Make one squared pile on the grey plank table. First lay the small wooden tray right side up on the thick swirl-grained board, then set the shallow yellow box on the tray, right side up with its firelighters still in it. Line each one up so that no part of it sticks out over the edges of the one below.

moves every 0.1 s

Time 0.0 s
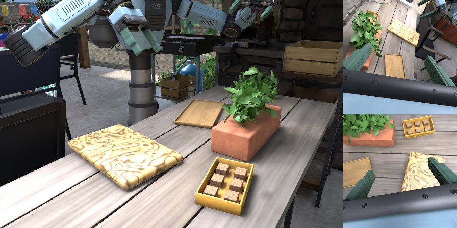C520 R488530450553580471463492408110e395525461 L570508519443548433419478554110e580521615

hold
R503501501500498500500
R507504503500496501500
R514507505500493502500
R519510508499489502500
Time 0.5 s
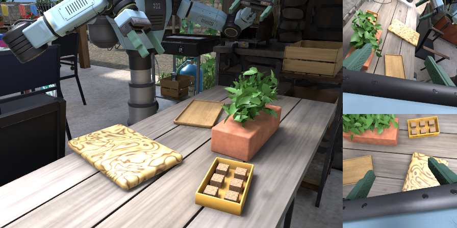C520 R492532452554581476471491405110e396522459 L570508519443548433419478554110e580521615

R523513510499486502500
R526515512500484503500
R527515512500483503500
R527515513500482503500
R526515514500482503500
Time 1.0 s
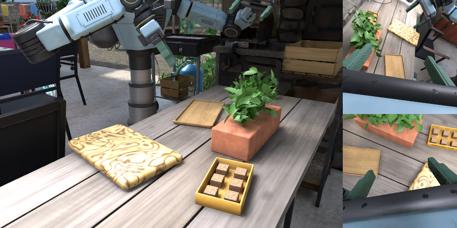C520 R506540459554584492502490401110e406522454 L570508519443548433419479554110e580521615

R524516515499482504500
R523516516499482503500
R522516517500483503460
R521517518500483503460
R519518519499482503460
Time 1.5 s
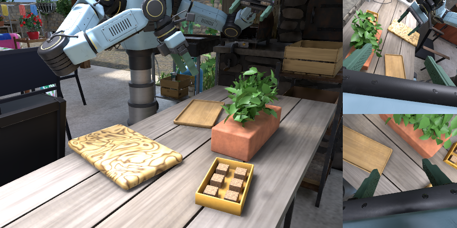C520 R518550468548587509535490407082e423531453 L570508519443548433419479554110e580521615

R518518521499483504460
R517518523499483504460
R515520525500483503470
R513521527500483503500
R511521530499482503500
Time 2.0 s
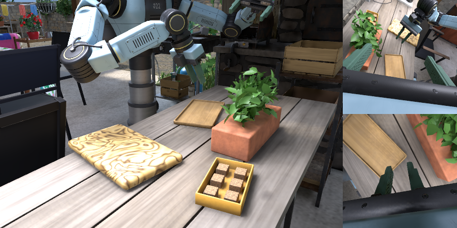C520 R526560482537590522564492424030e436537456 L570508519443548433419479554110e580521615

R509522533499482503500
R505524537500483504500
R502526540500483504500e518516514
R498529542499484503500
R494530542499485503500
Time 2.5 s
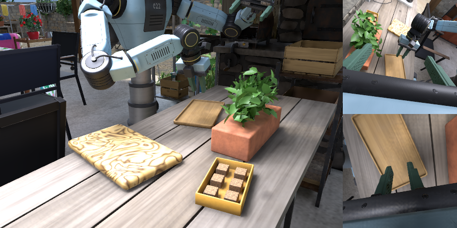C520 R527575503522593530586496449030e447544462 L570508519443548433419478554110e580521615

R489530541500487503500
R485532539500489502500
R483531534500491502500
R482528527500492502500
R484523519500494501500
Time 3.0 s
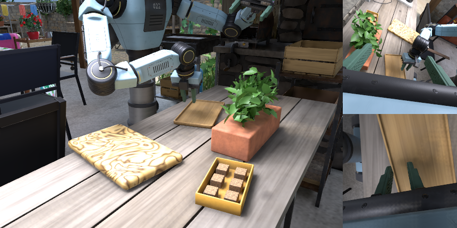C520 R519591521513593534594500466030e447552469 L570508519443548433419478554110e580521615

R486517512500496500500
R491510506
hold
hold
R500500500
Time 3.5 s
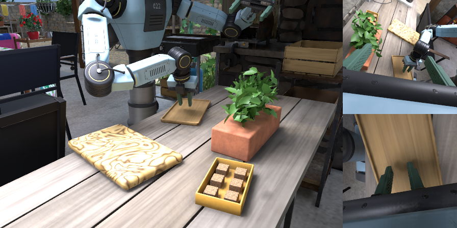C520 R516594524512593534595500468030e444554471 L570508519443548433419478554110e580521615

hold
R498500501
R493500503500499501500
R485500506
R476500511500498500500
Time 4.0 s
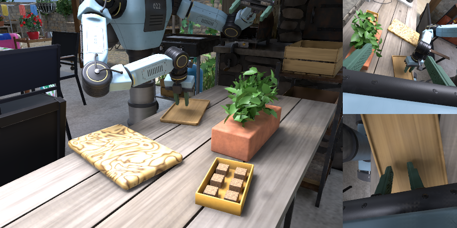C520 R511594526511593534595500469030e442554470 L570508519443548433419478554110e580521615

R470501513500497500500
R475500511
R482500508500498500500
R491500504
hold
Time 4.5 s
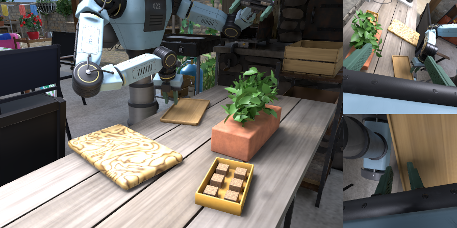C520 R501594530510593534596500472030e434554470 L570508519443548433419478554110e580521615

hold
R501501500
R500507500e497504504
R499513500
R499514500
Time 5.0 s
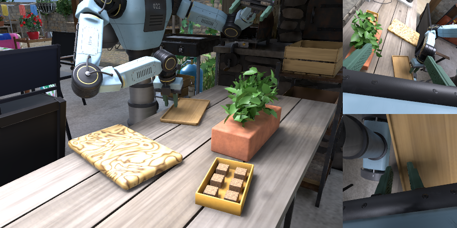C520 R501598530510593535596500473030e433555471 L570508519443548433419478554110e580521615

R499512500
hold
R500502500
R500502500500500500470
hold
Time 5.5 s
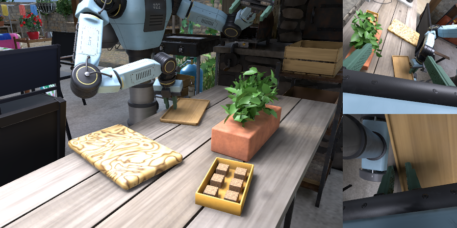C520 R501600530511593534596499472023e432555472 L570508519443548433419479554110e580521615

hold
hold
hold
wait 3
R500494499500501501500
R500486497500502501500
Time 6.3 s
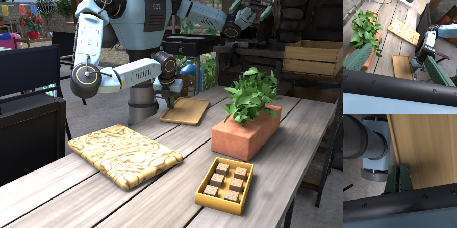C520 R501598530510593535596501471005e432555471 L570508519443548433419478554110e580521615

R499475493500506500500
R497470486500510499500
R495474480500514499500
R495481476500517499500
R495488475500518500500
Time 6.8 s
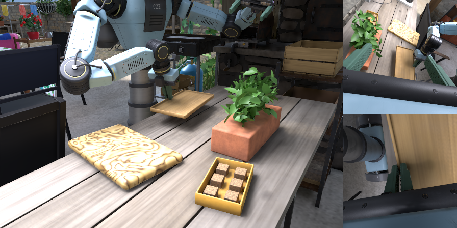C520 R499586520518593531586500449005e427550466 L570508519443548433419478554110e580521615

R495493474500518500500
R494496473499518499500
R494497473499518499500
R494499474500518500500
R495500474500519500500
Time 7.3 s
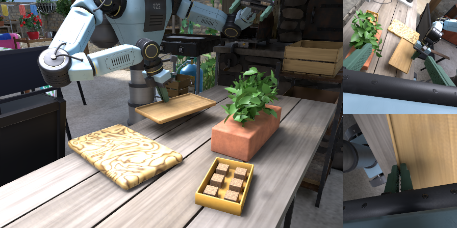C520 R496584506527593523563501423005e414542462 L570508519443548433419478554110e580521615

R494500473499519499500
R494499473499518499500
R494499473499518500500
R494499473499518500500
R493500473499518499500
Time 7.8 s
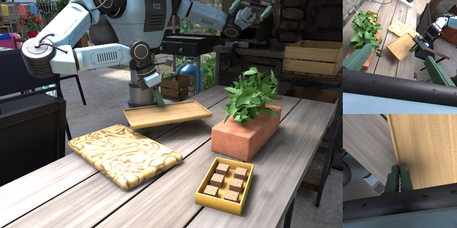C520 R493584491534593512532500405005e404534461 L570508519443548433419478554110e580521615

R493500473499518499500
R493499473499518500500
R494499473499518500500
R493499473499518500500
R492499473500518499500
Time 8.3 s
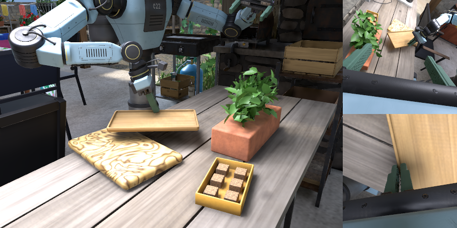C520 R489584476536593499498500400005e397526460 L570508519443548433419478554110e580521615

R493499473500518499500
R493499473499518500500
R493499473499518500500
R492499473499518500500
R492500473499518500500
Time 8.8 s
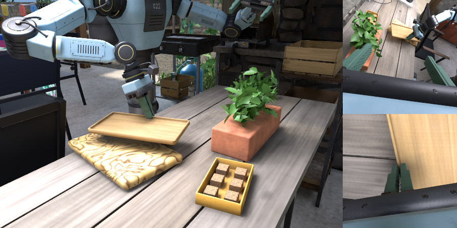C520 R485584461534593487464500407005e394519459 L570508519443548433419478554110e580521615

R492500474499518500500
R492500473499519500500
R492500474499518500500
R493501476500516500500
R494502480500514500500
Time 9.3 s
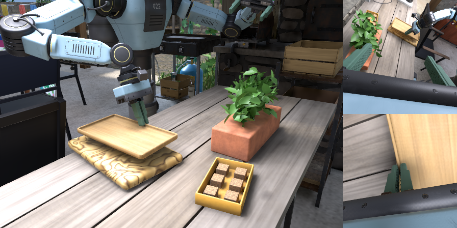C520 R481585448528593477435500424005e393517459 L570508519443548433419478554110e580521615

R495503486499511500500
R496503491499507501500
R498502496
R500501499500501500500
R500500500
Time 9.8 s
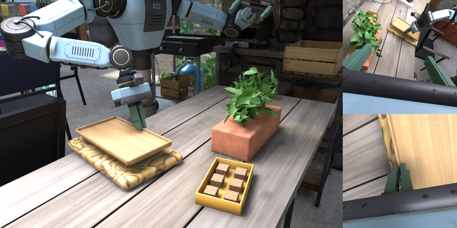C520 R480587444525593474428500430005e393519459 L570508519443548433419478554110e580521615

hold
R500500500
R501506501
R501512501
R501513500
R500511500
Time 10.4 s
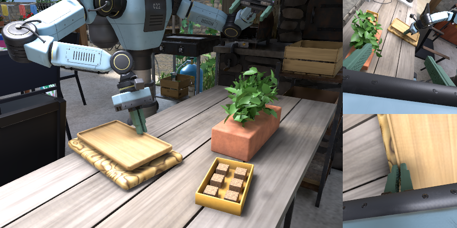C520 R480591445525593474429500430005e393523461 L570508519443548433419478554110e580521615

R500508500
R499505500
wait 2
R500500500
hold
R501501500500500500517
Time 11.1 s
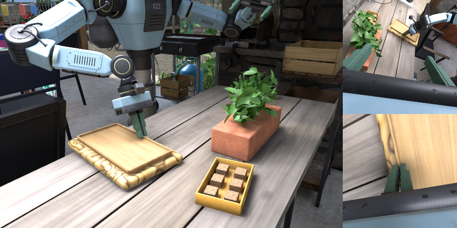C520 R480593445525593474429499430005e394525461 L570508519443548433419478554110e580521615

hold
R500500500
hold
hold
hold
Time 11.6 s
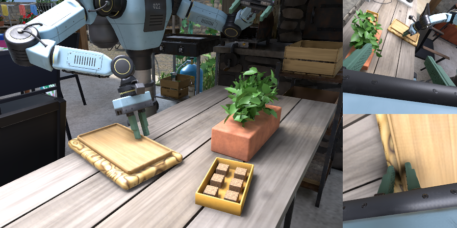C520 R480593445525593474429499430022e394525461 L570508519443548433419478554110e580521615

R500492500
R502484498500501500500
R511480491500504499500
R520481482500507500500
R529488473499511500500
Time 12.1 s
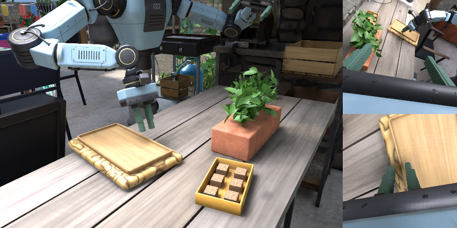C520 R484586440524593473425500434022e398526460 L570508519443548433419479554110e580521615

R536496468499515500500
R537499468499517500500
R534499470499518500500
R530500473499519499500
R527500475499519499500
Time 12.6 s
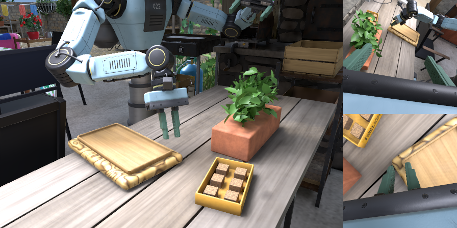C520 R504585423513593465407499464022e423541460 L570508519443548433419479554110e580521615

R525500477499519500500
R524501478499519500500e540495496
R523501479498518500500e536487493
R520501480498518499500e535484493
R520502482499519499500e535483495
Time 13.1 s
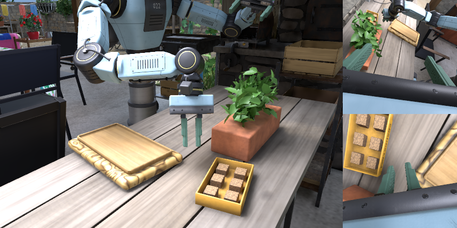C520 R517585411500592461400499498022e445538457 L570508519443548433419479554110e580521615

R519502482499519499500e537482497
R518504483499518500500e538482500
R516505484499518500500e539481503
R514506487499517499500e537482506
R511506490499514499500e534484509
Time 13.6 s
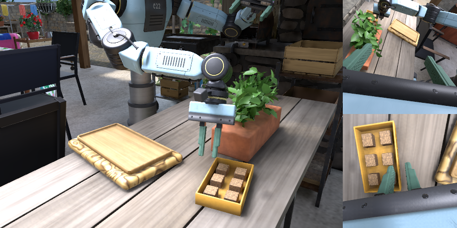C520 R526588403487592462405500532022e466528458 L570508519443548433419479554110e580521615

R507507494499510500500e527489509
R503507497499507500500e518493507
R501505499500504500500e509497505
R500501500
hold
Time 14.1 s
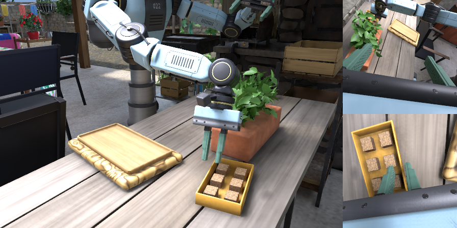C520 R527590401483591463408500540022e475524461 L570508519443548433419478554110e580521615

hold
R499509501
R499517502
R499518502
R500512501
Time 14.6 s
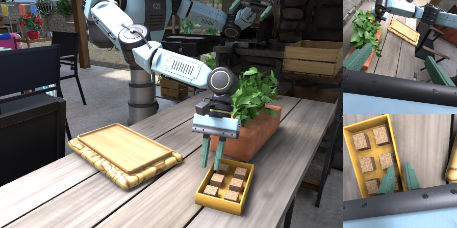C520 R527596402483591463408500540022e477526463 L570508519443548433419478554110e580521615

R500506500
hold
hold
R500500500499500500478
hold
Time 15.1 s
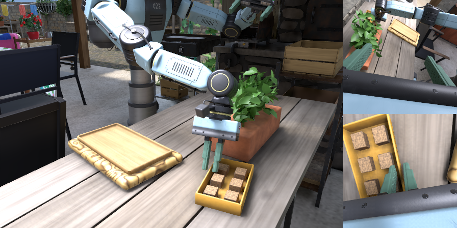C520 R527597402484591462408500540008e477526464 L570508519443548433419479554110e580521615

R500500500500500500500
hold
hold
R500500500
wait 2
R499492500
R498483500500499500500
